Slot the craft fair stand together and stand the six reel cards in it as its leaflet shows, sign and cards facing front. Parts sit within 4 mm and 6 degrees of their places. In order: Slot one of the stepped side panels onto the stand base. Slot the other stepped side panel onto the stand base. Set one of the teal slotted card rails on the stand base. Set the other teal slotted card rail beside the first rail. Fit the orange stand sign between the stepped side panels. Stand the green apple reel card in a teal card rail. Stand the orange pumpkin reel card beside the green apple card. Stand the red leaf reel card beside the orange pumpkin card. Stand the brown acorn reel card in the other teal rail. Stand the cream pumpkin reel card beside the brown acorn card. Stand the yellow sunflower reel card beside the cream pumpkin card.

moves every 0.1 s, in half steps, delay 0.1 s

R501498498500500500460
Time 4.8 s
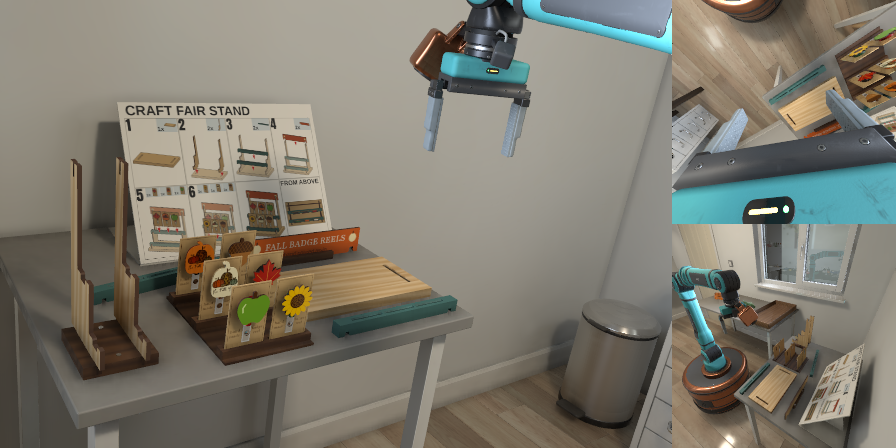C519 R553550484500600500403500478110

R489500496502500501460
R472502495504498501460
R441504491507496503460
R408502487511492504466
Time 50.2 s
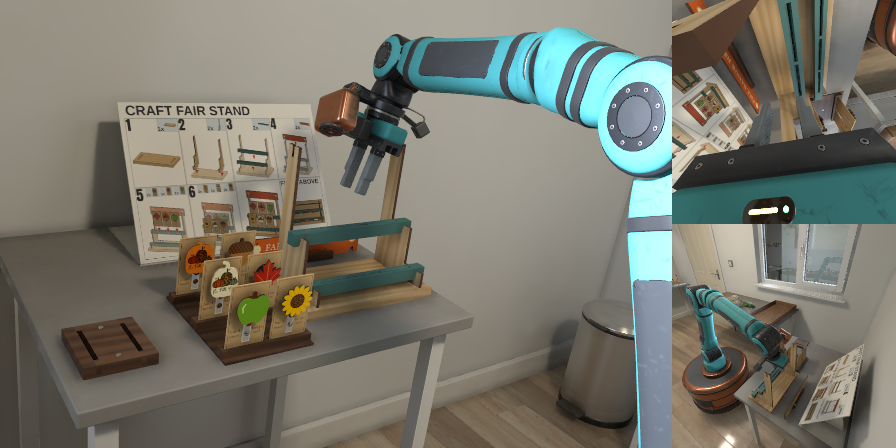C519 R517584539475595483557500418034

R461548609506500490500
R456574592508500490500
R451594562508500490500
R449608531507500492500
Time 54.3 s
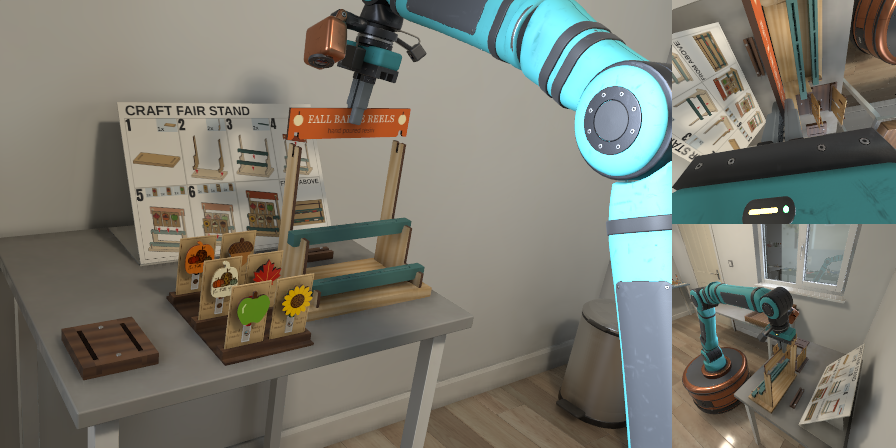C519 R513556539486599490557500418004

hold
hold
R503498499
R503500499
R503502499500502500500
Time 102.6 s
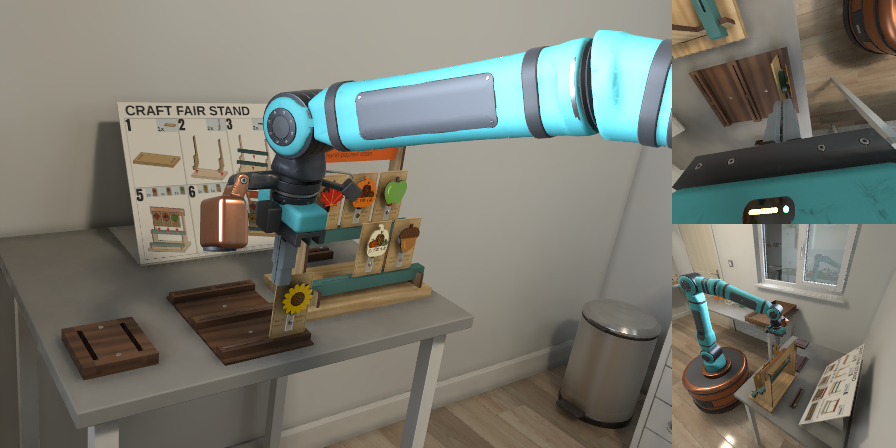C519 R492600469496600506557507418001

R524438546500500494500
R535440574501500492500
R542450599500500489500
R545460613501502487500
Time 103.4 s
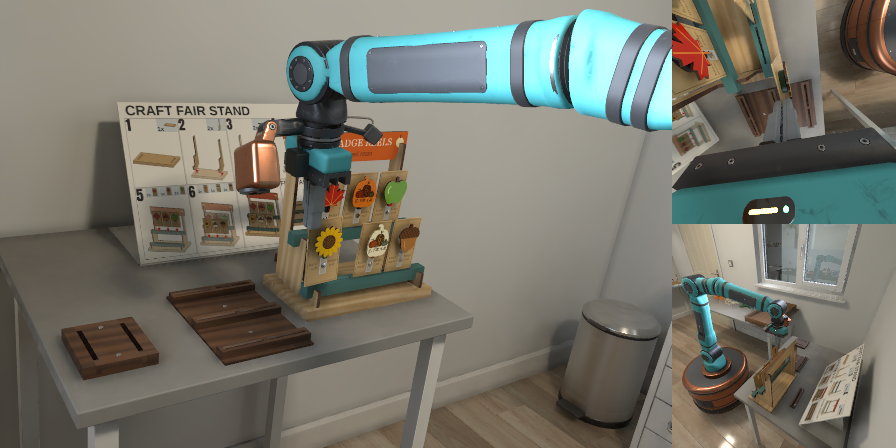C519 R502587493505600506557502418001

R524508548
R516516526501500496500
R506514511
hold
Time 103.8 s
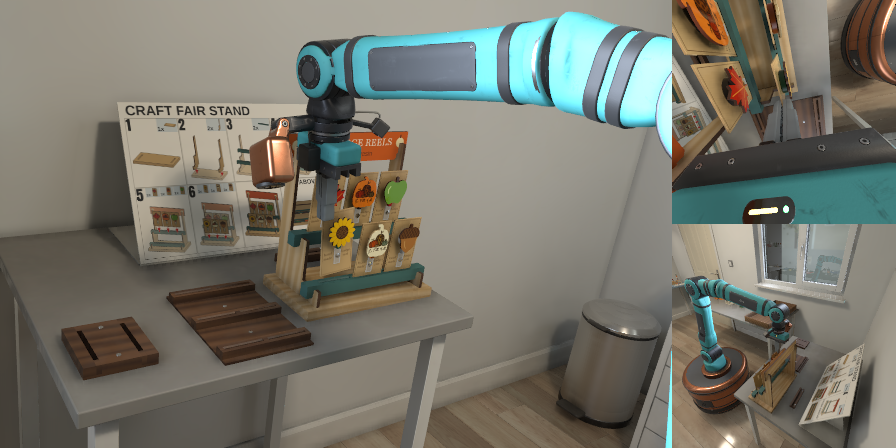C519 R506588504508599506557500418001

R502502501
hold
hold
hold
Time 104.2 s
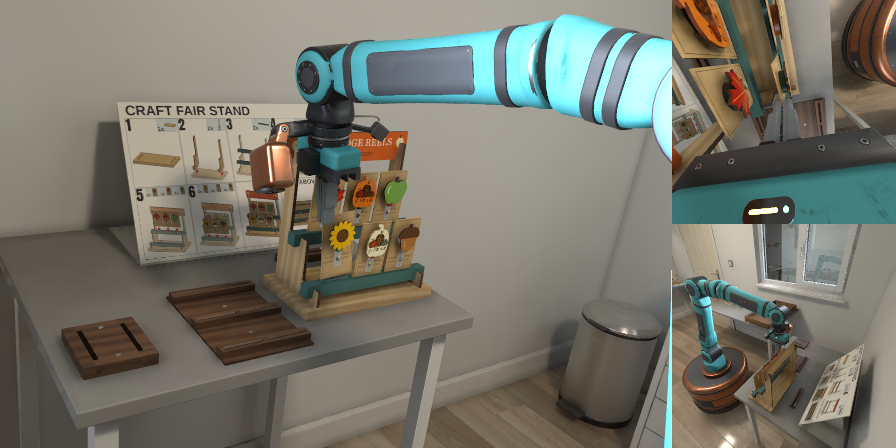C519 R506589504509599506557500418001

R503502499
R503506499500502500500
R503508499
R503506499499502502500
R504504500498500506500
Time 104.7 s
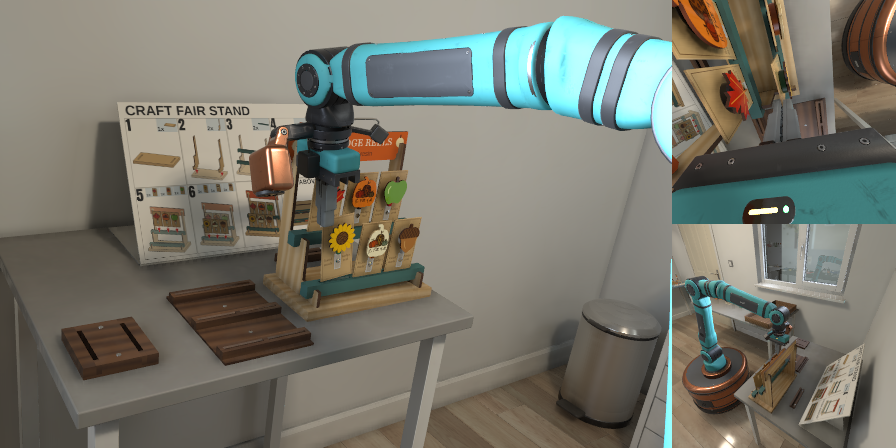C519 R506591504509599506556500417001

R506502500494500509500
R509502504494500510500
R510504506494500510500
R509506506494500509500
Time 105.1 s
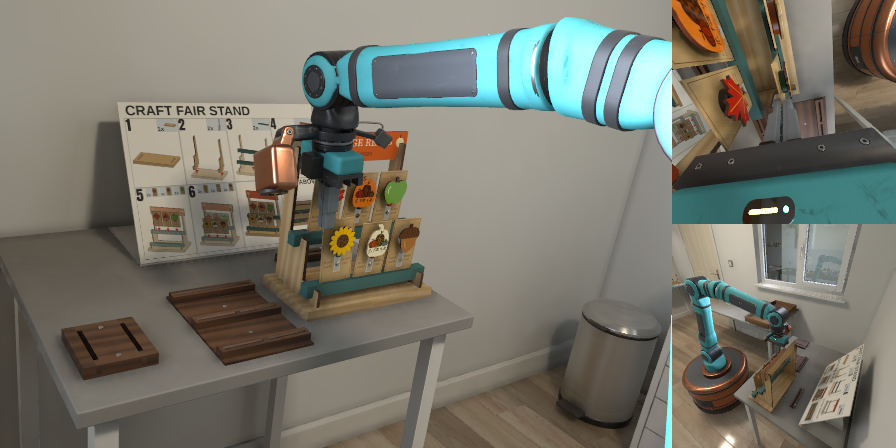C519 R507592505505600503556500417001

R507506503495500507500
R506506502
R506504502
R504502500
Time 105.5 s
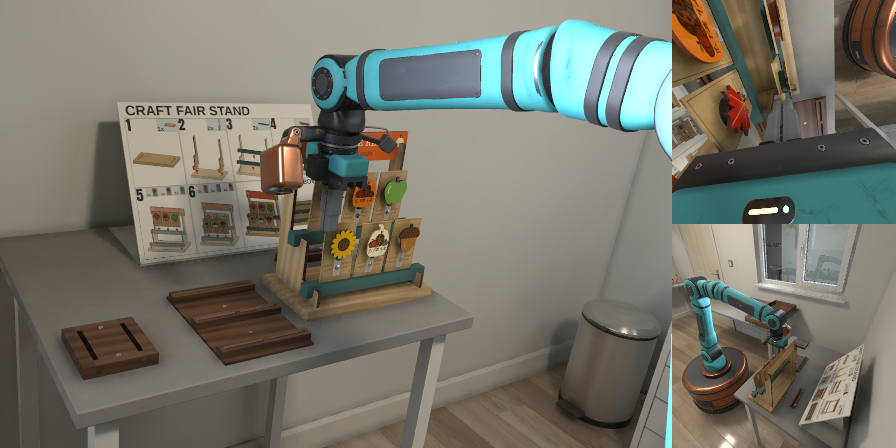C519 R508593506501600501556500417001

hold
hold
R503498499
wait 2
R503498499499500502525
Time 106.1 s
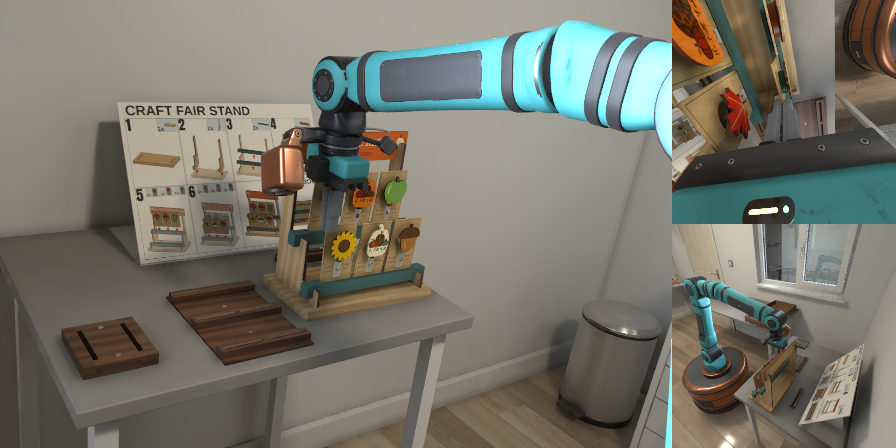C519 R508594506501600501556500417001

hold
hold
hold
R503492499
R503478499502500501500
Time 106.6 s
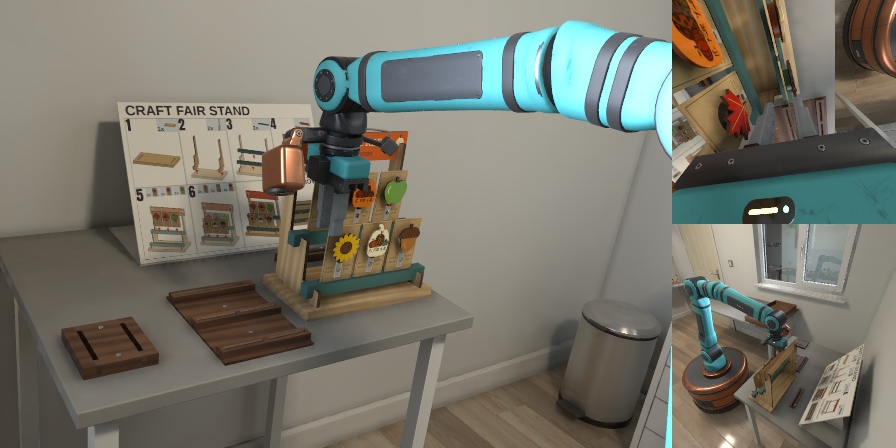C519 R508594506500600500556500417026

R503458497506500502500
R512432487514500508500
R521414474524500516500
R534412458532500522500
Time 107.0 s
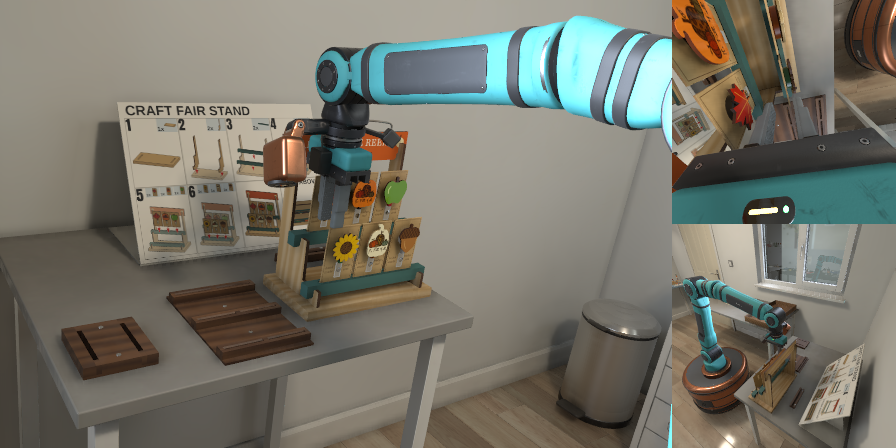C519 R508589506499600503556503417026

R541424441537500526500
R546450428539500526500
R550470419539500526500
R553488416537500526500
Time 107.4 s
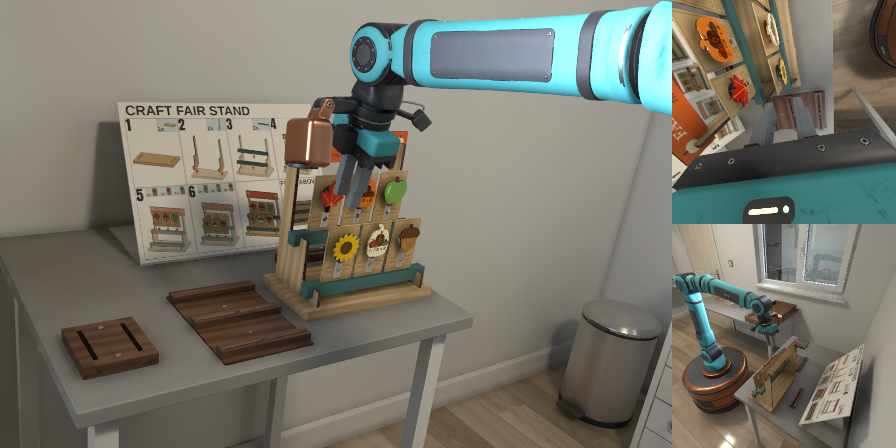C519 R514577498487597521554525420026

R554496420533500524500
R546496434525500519500
R536494452516500513500
hold
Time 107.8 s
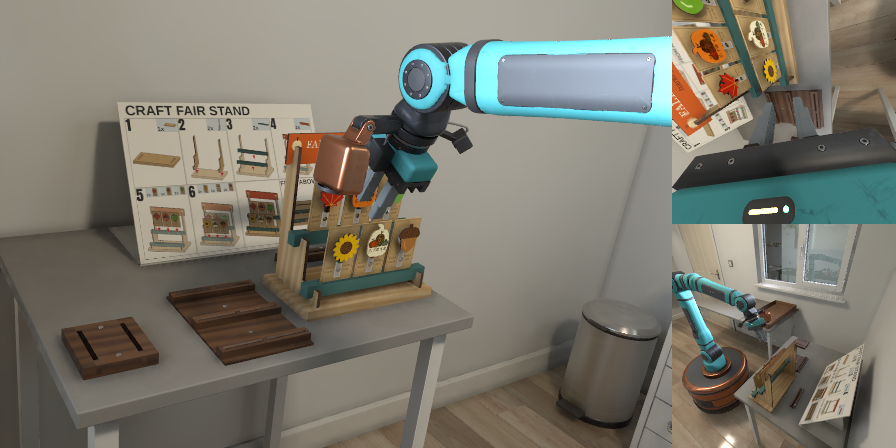C519 R523575484474588540549548427026

R512496487
hold
hold
hold
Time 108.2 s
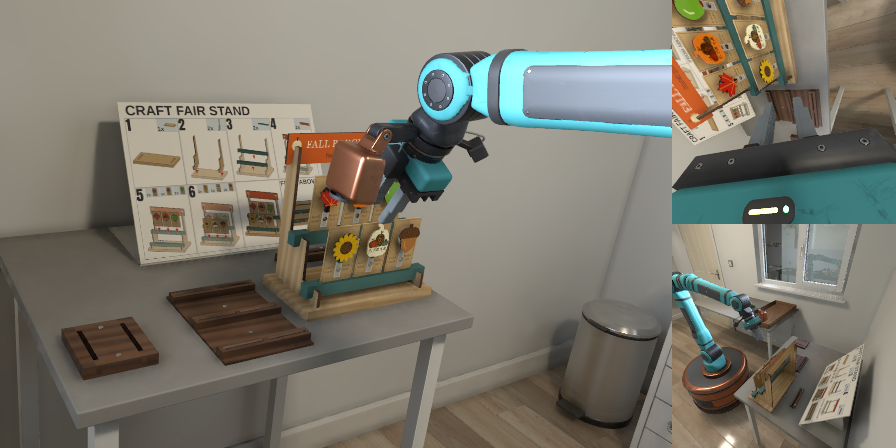C519 R524575482472586542548550428026

hold
hold
hold
hold
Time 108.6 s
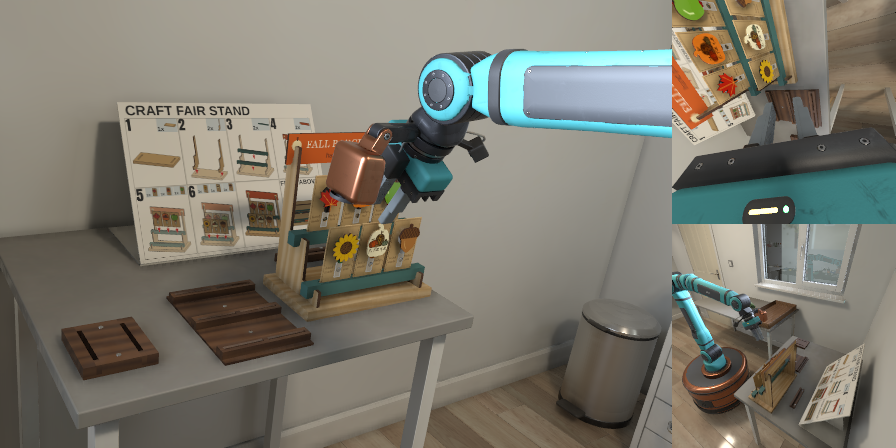C519 R525575482472586542548550428026

hold
hold
hold
hold
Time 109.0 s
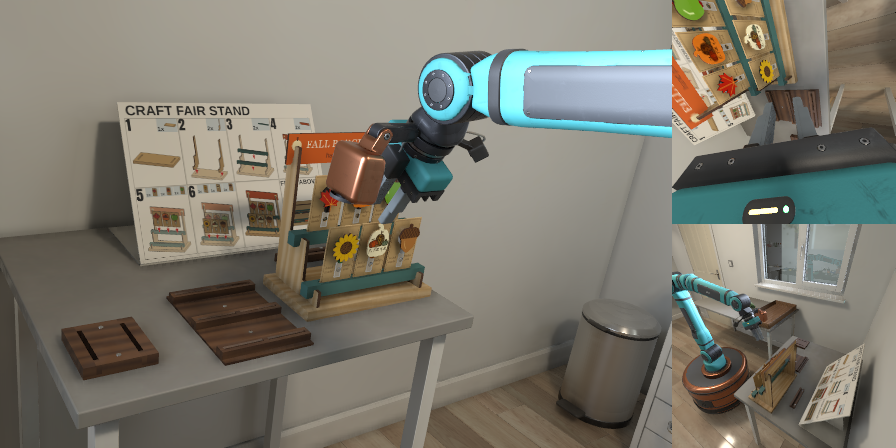C519 R525575482472586542548550428026

done
